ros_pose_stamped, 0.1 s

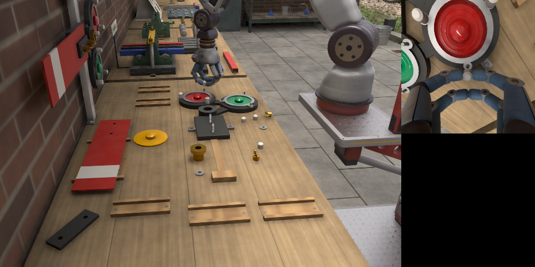R 688 -305 42, 0 1 -100, 77 -64 -1, 11, tips 19 -14 131, 18 13 130, -18 7 128, -18 -7 128. Base. Camera 833 1011 522, -8 -88 -47, -100 9 -1
pose: {position: {x: 0.6884, y: -0.3054, z: 0.0420}, orientation: {x: -0.906, y: -0.424, z: -0.002, w: 0.007}}
gripper: {position: 0.0108}
thumb: {thumb_x: 0.0191, thumb_y: -0.0137, thumb_z: 0.1305}
index: {index_x: 0.0184, index_y: 0.0132, index_z: 0.1304}
middle: {middle_x: -0.0184, middle_y: 0.0067, middle_z: 0.1276}
ring: {ring_x: -0.0184, ring_y: -0.0065, ring_z: 0.1278}
base: {forward: 0.0000, left: 0.0000, turn_left: 0.000}

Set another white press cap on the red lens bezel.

pose: {position: {x: 0.6883, y: -0.3072, z: 0.0408}, orientation: {x: -0.906, y: -0.424, z: -0.001, w: 0.005}}
gripper: {position: 0.0000}
thumb: {thumb_x: 0.0190, thumb_y: -0.0086, thumb_z: 0.1276}
index: {index_x: 0.0174, index_y: 0.0052, index_z: 0.1264}
middle: {middle_x: -0.0184, middle_y: 0.0047, middle_z: 0.1266}
ring: {ring_x: -0.0184, ring_y: -0.0051, ring_z: 0.1268}
base: {forward: -0.0001, left: -0.0001, turn_left: 0.000}
